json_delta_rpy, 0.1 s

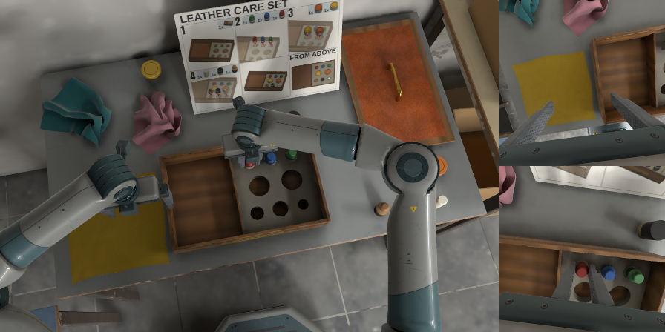R 651 -28 44, 0 0 -100, 0 -100 0, 29. L 549 251 134, 0 0 -100, 0 -100 0, 128. Base. Camera 265 48 1264, 29 -6 -95, -17 -99 1

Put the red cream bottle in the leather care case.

{"right": {"position": {"x": 0.5, "y": -0.1, "z": -1.0}, "grip": 0.18}}
